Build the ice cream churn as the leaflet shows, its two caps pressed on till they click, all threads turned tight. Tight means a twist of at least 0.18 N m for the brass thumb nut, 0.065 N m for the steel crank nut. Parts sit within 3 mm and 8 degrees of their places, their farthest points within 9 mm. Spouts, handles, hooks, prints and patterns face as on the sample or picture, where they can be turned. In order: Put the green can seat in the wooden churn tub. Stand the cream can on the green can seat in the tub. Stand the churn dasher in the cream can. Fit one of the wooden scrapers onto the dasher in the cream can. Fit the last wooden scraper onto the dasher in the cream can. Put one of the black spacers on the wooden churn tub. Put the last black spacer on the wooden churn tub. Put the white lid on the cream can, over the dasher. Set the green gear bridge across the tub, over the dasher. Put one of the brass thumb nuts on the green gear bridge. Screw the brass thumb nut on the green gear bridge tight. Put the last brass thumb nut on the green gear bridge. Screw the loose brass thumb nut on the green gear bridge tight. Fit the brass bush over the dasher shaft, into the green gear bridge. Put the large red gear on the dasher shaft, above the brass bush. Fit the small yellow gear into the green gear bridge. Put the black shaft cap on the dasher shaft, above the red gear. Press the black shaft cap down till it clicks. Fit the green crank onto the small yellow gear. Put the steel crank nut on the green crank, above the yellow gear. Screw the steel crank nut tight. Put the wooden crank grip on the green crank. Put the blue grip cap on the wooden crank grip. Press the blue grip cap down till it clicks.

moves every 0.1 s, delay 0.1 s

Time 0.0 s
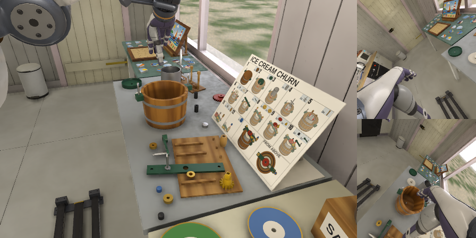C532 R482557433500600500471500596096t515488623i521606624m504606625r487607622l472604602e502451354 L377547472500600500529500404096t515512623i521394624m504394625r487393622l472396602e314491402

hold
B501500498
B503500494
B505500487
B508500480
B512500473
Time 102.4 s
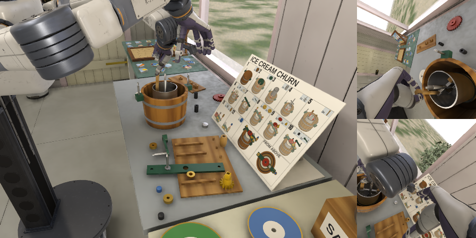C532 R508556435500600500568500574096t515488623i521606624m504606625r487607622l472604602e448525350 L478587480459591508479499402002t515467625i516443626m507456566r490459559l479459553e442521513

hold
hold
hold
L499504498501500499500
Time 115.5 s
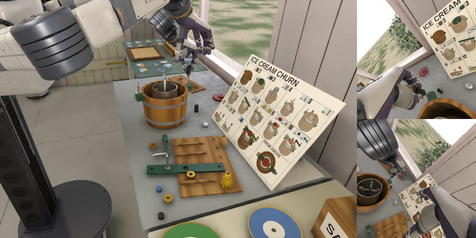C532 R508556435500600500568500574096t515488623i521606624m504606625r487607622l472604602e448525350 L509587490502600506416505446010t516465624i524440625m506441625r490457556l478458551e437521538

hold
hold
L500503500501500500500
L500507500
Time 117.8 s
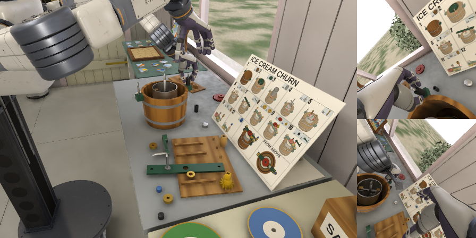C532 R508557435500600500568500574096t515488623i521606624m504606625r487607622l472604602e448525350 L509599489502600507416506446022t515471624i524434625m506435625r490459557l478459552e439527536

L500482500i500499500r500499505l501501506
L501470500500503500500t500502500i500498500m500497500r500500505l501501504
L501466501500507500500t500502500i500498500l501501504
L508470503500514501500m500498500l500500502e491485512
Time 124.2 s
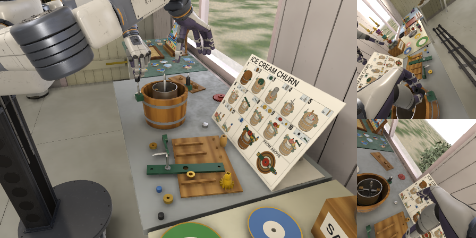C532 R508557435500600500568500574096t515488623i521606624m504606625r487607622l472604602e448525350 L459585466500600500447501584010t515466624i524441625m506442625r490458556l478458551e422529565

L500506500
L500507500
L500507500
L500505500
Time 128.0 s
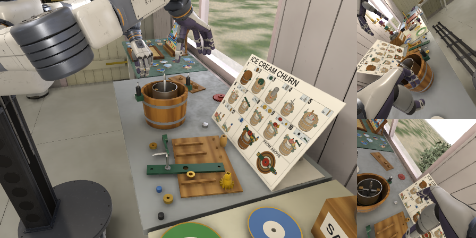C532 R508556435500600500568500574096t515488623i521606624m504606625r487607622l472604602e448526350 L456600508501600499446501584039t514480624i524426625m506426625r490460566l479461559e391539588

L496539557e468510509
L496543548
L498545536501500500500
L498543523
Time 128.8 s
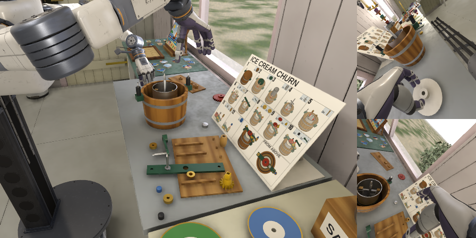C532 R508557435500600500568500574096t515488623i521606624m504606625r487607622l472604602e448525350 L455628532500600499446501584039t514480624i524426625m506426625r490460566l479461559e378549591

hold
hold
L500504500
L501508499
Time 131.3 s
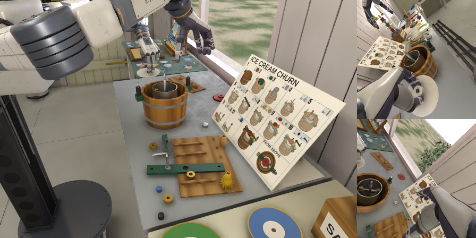C532 R508557435500600500568500574096t515488623i521606624m504606625r487607622l472604602e449526350 L466594512500600500447500585022t515472624i524434625m506435625r490460558l479460552e393537587

L526456453r499499499l500499499
L526457453
L527460452
L528464450r500499499l500499499e542477464
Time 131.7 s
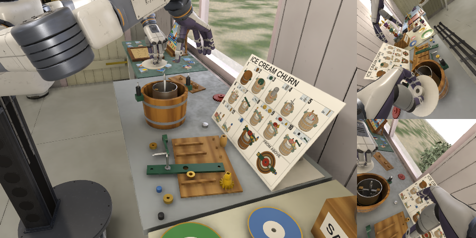C532 R508556435500600500568500574096t515488623i521606624m504606625r487607622l472604602e449526350 L476578495500600500447500585022t515472624i524434625m506435625r490459557l478459552e409529576

L526479452e538482464
L522500459e531492469
L515519472e522505479
L508526487e512510490
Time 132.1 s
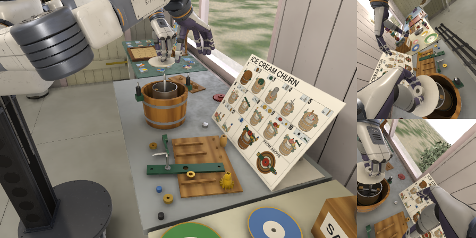C532 R508557435500600500568500574096t515488623i521606624m504606625r487607622l472604602e449526350 L484575479500600501447499585022t515472624i524434625m506435625r490458556l478458551e422525564

L503521496e505509497
L500511501e500505501
hold
L500500500
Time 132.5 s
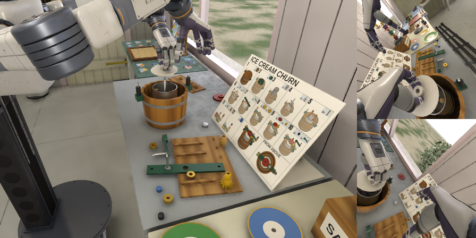C532 R508557435500600500568500574096t515488623i521606624m504606625r487607622l472604602e448526350 L485581478500600500447500585022t515472624i524434625m506435625r490458556l478458551e423528563

hold
hold
hold
L500500501498499501500
L500502502497499502500
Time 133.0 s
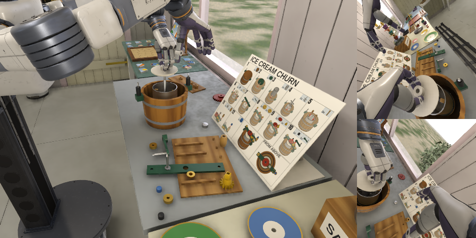C532 R508556435500600500568500574096t515488623i521606624m504606625r487607622l472604602e448526350 L485581478500600500447500585022t515472624i524434625m506435625r490458556l478458551e423528564

L500505502497499502500
L500508501
L500510500
L500510499
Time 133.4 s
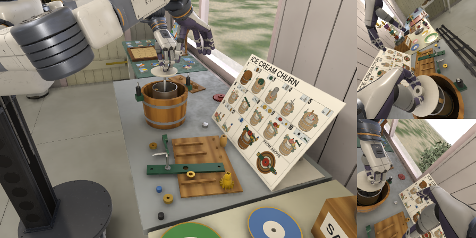C532 R508557435500600500568500574096t515488623i521606624m504606625r487607622l472604602e448526350 L485583478498600497446501584022t515472624i524434625m506435625r490458556l478458551e423530564

L500507500
L500503500
hold
hold
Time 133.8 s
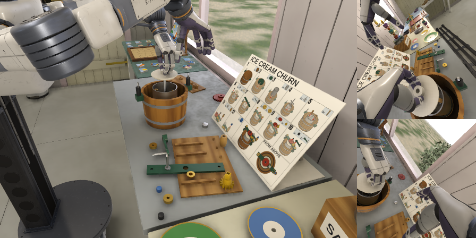C532 R508557435500600500568500574096t515488623i521606624m504606625r487607622l472604602e449526350 L485585478498600497446501584022t515472624i524434625m506435625r490458556l478458551e423531564

L500501500
L500502500
L500506500
L500510500
L500513500
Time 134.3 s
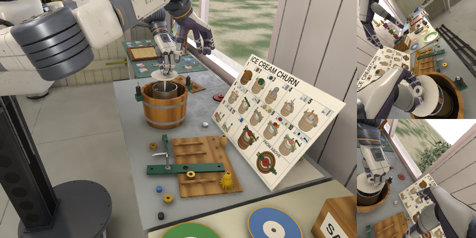C532 R508557435500600500568500574096t515488623i521606624m504606625r487607622l472604602e449526350 L485586478498600497446501584022t515472624i524434625m506435625r490458556l478458551e423531564

L500513500
L500508500
hold
hold
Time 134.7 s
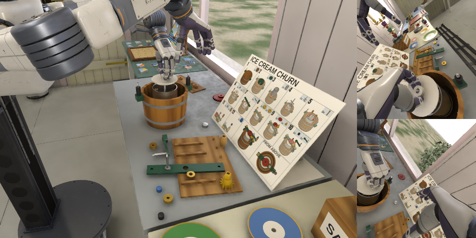C532 R508557435500600500568500574096t515488623i521606624m504606625r487607622l472604602e449526350 L485591478498600497446501584022t515472624i524434625m506435625r490458556l478458551e423534564

L500500500
hold
L500502500
L500505500
L499510500e501501499
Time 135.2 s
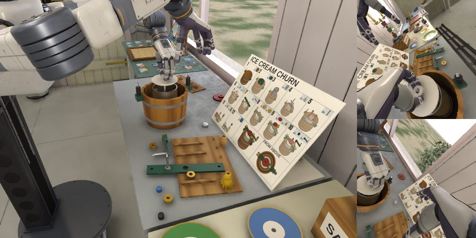C532 R508557435500600500568500574096t515488623i521606624m504606625r487607622l472604602e448526350 L485591478498600497446501584022t515472624i524434625m506435625r490458556l478458551e424534564

L500514500
L500515500
L500515500
L500510500
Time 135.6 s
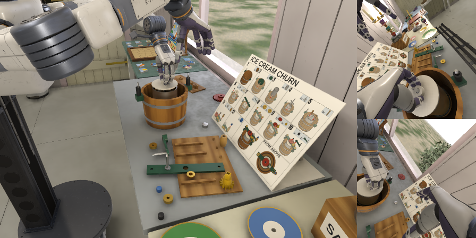C532 R508557435500600500568500574096t515488623i521606624m504606625r487607622l472604602e449526350 L485597478498600497446501584022t515472624i524434625m506435625r490458556l478458551e424536564

hold
hold
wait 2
L500504500
L500507500499500500500
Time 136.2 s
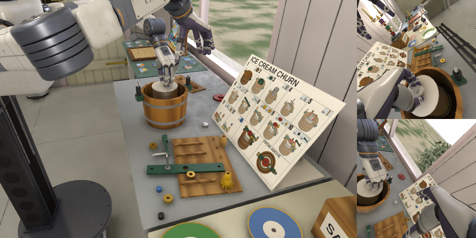C532 R508556435500600500568500574096t515488623i521606624m504606625r487607622l472604602e449526350 L485598478498600497446501584022t515472624i524434625m506435625r490458556l478458551e424537564

L500509500
L500509501
L500509501
L500511500
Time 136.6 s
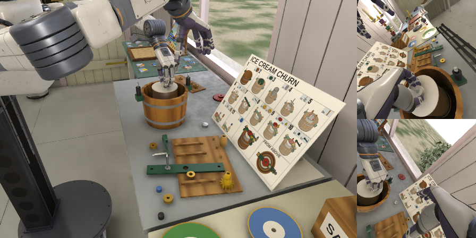C532 R508556435500600500568500574096t515488623i521606624m504606625r487607622l472604602e449526350 L485599478498600496446502584022t515472624i524434625m506435625r490458556l478458551e424538564

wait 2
L500511501
Rr500499500
Ri501500500m501500500r500480501l501492504
Ri502500500m502500500r501448487l503463506
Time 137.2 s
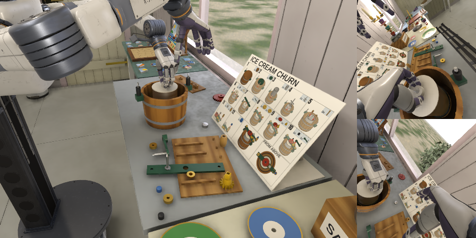C532 R508556435500600500568500574096t515488623i521606624m504606625r487605622l472604602e449526350 L485599478498600497446502584022t515472624i524434625m506435625r490458556l478458551e424538564

Ri502500500r502438457l507439486
Rr502460447l506448460
Rl504475456
Rr501499488l500497475
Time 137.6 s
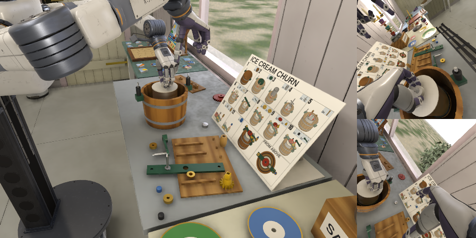C532 R508556435500600500568500574096t515488623i523606624m506606625r490540571l479538571e448526350 L485599478498600497446502584022t515472624i524434625m506435625r490458556l478458551e424538564

Rr500500498l501500492
R502502499500499500500t500505501i500493501m500494500r500500497l500500495 Lt501492499i500504499m500505499r500499500
R501505492500497500500t500512501i500485501m500488500l500500496 L500506501t500497500i500501500m500502500
R499511483500493500500t500513501i501486501m500488500 L499501501t500501500i500499500m500499500r500501500
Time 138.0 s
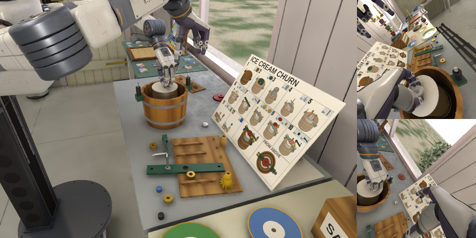C532 R508557434500600500566500575090t515494624i523597626m506600625r490540567l478539561e448526349 L485599478498600497446502584022t515472624i524433626m506435625r490457556l478458551e424538564

R498523473500489500500t500513500i501489500m500488500 L499500500t500504500i500497500m500497500r500501500
R496535467500486500500t500512500i500489500m500488500e484520475 Lt500505500i500496500m500495500
R494546461500483501500t500513500i500489500m500488500e481524473 L500500500
R493551458500482501500t500506500i500500499e480524475 L500498500t500503500
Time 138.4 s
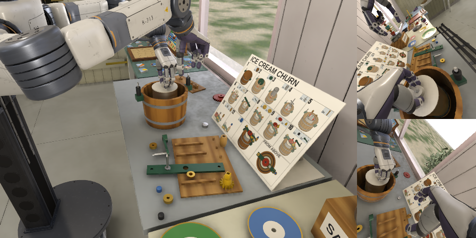C532 R507566425500600500555500583062t515508624i524584626m506586625r490540566l478539560e444531343 L485599478498600496446502584030t515475624i524430626m506431625r490458556l478458551e424538564

R494555457500481501500t500512499i500496499m500495499r500500499l501500499e481526478 L501488500t500501500i500499500m500498500r500500501l500501501
R494556458500481500500t500502500i500496500m501496500r500500499l501500500e483525481 L500475500t500501500r500501504
R494558460500481500500t500501500i500498500m500498500e484522485 L499458503l501502505
R494560463500481500500t501517497i499491499m500489498r500500498l500500498e489522491 L495453510r500501507l501501503
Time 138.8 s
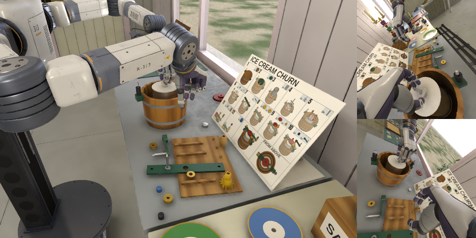C532 R504590407500600500531500595048t515516624i524578625m506578625r490540566l479539560e435543333 L485591478498600496446502584034t515477624i524428626m506429625r490459559l478460553e423534565

R495561469499480500500t500501500i500499500m500499500r500500501l500501500e495522497 L487460529501499499500t500501501l501501506
R496563474499480500500t500497501r500500501l500500501e502521503 L479476550501498500500r500500504
R497560482499482499500t499491501l500500501e505520506 L473490564501497500500r500500502l500501504
R498553489500485499500e507519509 L471495569501497500500r500500502e443503540
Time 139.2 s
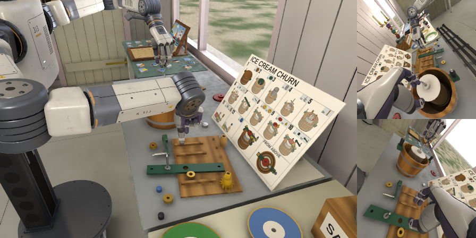C532 R502610397499600499509501600043t515519624i524577625m506577625r490540566l479539560e434549332 L479580490499600497444502583035t515478625i524428626m506429625r490460565l479461558e415530572

R499543494500489500500e507515509 L470497568501497500500l500500501
R500532497500493500500e508511509 L471498565502497500500
R500518499e504507505 L473499560
L477501553502498500500
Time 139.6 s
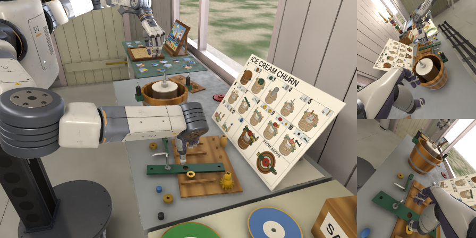C532 R502626395500600499495501600046t515517624i524577625m506577625r490540566l478539560e437555336 L467579519500600499441501580035t515478625i524428626m506429625r490460566l479461560e389533588

R500501500 L483506540501498500500
L488510527
L494509514
hold
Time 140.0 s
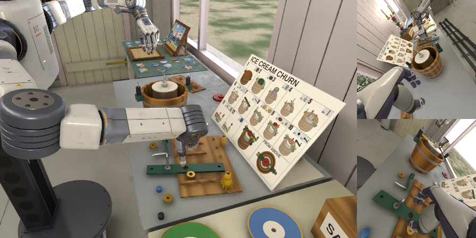C532 R502626395500600499495501600046t515517624i524577625m506577625r490540566l478539560e437556336 L462581530500600499439500579035t515478625i524428626m506429625r490460566l479461560e379535591

hold
L500500499
hold
R500503500500499500500
R500508501
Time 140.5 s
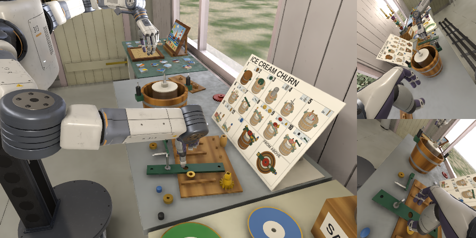C532 R502626395500600499495501600046t515517624i524577625m506577625r490540566l478539560e437556336 L462581531500600500439500579035t515478625i524428626m506429625r490460566l479461560e378536591

R499515501
R499521501
R500523501t500505500i500495500m500495500
R500522501
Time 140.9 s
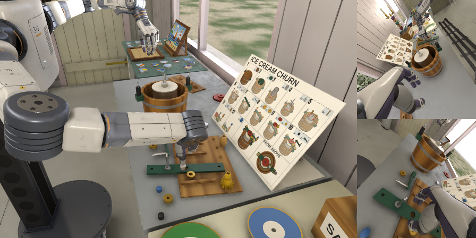C532 R502632395500600499494501600046t515517624i524577625m506577625r490540566l478539560e438559337 L462581531500600500439500579035t515478625i524428626m506429625r490460566l479461560e378536591

R500516500t500505500i500495500m500495500
Rt500504500i500496500m500495500
Rt500499500i500496500m500496500
R500504499i500495500m500501500
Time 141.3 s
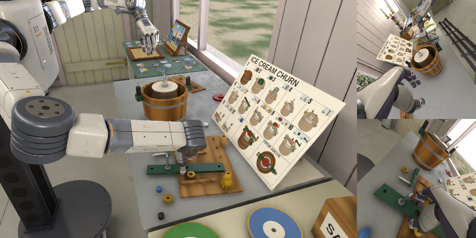C532 R502636395500600500494501600036t515521624i524572625m506571625r490540566l478539560e438561338 L462581531500600500439500579035t515478625i524428626m506429625r490460566l479461560e378536591

R500504499t500504500i500499500m500499500
Rt501514498i499496499m500495499r500500498l500500498
R500501499t502521495i498491498m500490497r500500497l501500497
R500499500t502523494i498488497m500489496r500500497
R500496502i499487497m499487496r500500497l501501497
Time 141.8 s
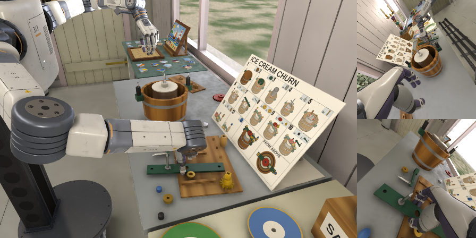C532 R502636395500600500495500600033t515523624i524571625m506571625r490540564l479539558e438561338 L462581531500600500439500579035t515478625i524428626m506429625r490460566l479461560e378536591

R499493503r500500497
R499488503t502520495i499489498m499489497r500500497l500500498
R499486502t501514497i499495499m500493498r500500497l500500498
R501488501t501509498i499496500m500494499l500500498
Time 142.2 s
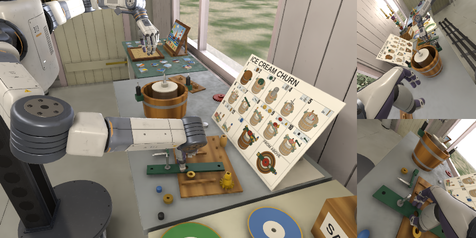C532 R502634396500600499494501600007t516539621i523560623m506561623r490540560l479540555e438559338 L462581531500600500439500579035t515478625i524428626m506429625r490460566l479461560e378536591

Rt500505499i500496500m500496500r500501498l500501498
Rt498491504i501502502m501501503r500500507l500499506
R500500500t498492505i501501502m501500503
Rt499494504i501499502m500499502
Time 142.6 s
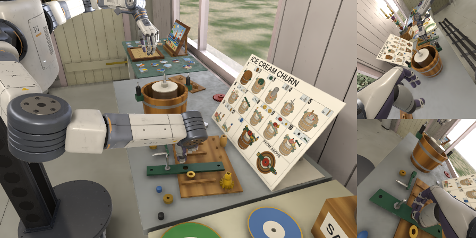C532 R502631396500600499494501600005t516539622i523559625m506559624r490540562l479539556e438559337 L462581531500600500439500579035t515478625i524428626m506429625r490460566l479461560e378536591

Rt500502501i500496500m500495500
Rt500506500i500494500m500494500
Rt500498500i500501500m500505500
Rt500482500i500517500m500519500
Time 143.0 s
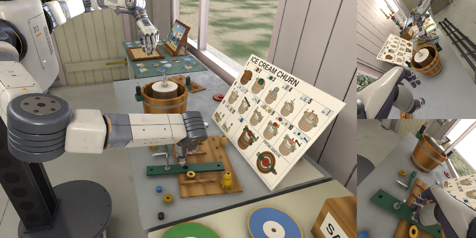C532 R502631396500600499494501600001t515539625i524555626m506554626r490540566l478539559e438559337 L462581531500600500439500579035t515478625i524428626m506429625r490460566l479461560e378536591

Rt500478500i500518500m500522500
Ri500517500
hold
hold
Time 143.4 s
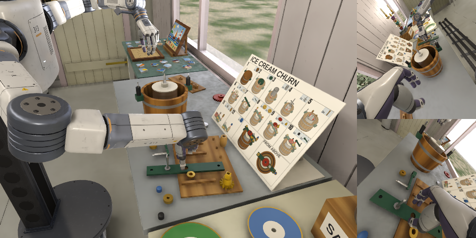C532 R502631396500600499494501600040t515519625i524573626m507575626r490540566l478539559e438559337 L462581531500600500439500579035t515478625i524428626m506429625r490460566l479461560e378536591

hold
hold
R499500500
R492502498500499500500
R483504496501498500500
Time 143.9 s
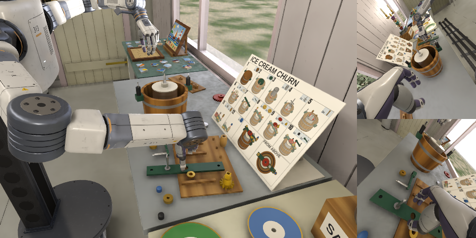C532 R502631396500600499494501600046t515517625i524577626m507577626r490540566l478539559e438559337 L462581531500600500439500579035t515478625i524428626m506429625r490460566l479461560e378536591

R477506494501497500500
R477505494
R485504496500498500500
R493501498
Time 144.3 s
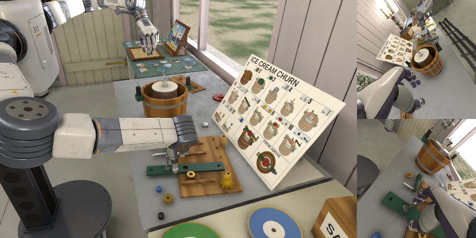C532 R494633394500600500492500600046t515516625i524577626m507577626r490540566l478539559e432558332 L462581531500600500439500579035t515478625i524428626m506429625r490460566l479461560e378536591

hold
R500500500
hold
R500501500
R501503500
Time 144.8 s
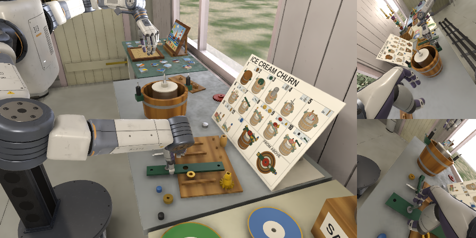C532 R493633394500600500491500600046t515516625i524577626m507577626r490540566l478539559e432558332 L462581531500600500439500579035t515478625i524428626m506429625r490460566l479461560e378536591

R501507500500501500500t500507500i500493500m500494500
R501512500
R500513500t500506500i500493500m500494500
Rt500505500i500495500m500494500
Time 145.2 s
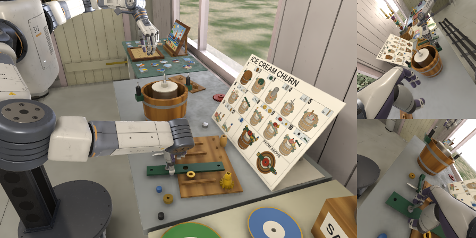C532 R493636394500600500491500600036t515522625i524572626m507572626r490540566l478539559e433560333 L462581531500600500439500579035t515478625i524428626m506429625r490460566l479461560e378536591

Rt501512497i499493498m500495498r500500499l501500499
Rt502525493i499488497m499490496r500500497l501500497
Rt504536487i498483495m499485494
Rm499485494r500500497l501500497
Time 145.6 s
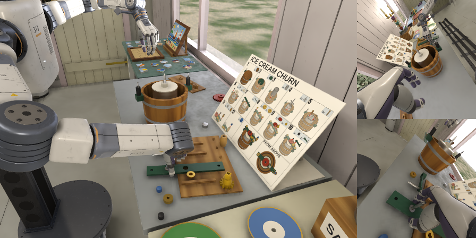C532 R493638394500600500491500600032t515523624i524570626m506570625r490540564l479539557e433560333 L462581531500600500439500579035t515478625i524428626m506429625r490460566l479461560e378536591

R500500501i498481494m499484494r500500497l501500498
R499498501r500500497l500500498
R500495502r500500497l500500498
R500491502
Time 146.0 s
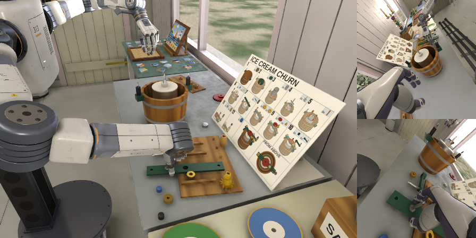C532 R493637394500600500491500600032t515523624i524570626m506570625r490540560l479539555e433560333 L462581531500600500439500579035t515478625i524428626m506429625r490460566l479461560e378536591

R500485503t504535487m500484494r500501497l500501498
R500481503
R500484502
R500490501r499501499l500501499
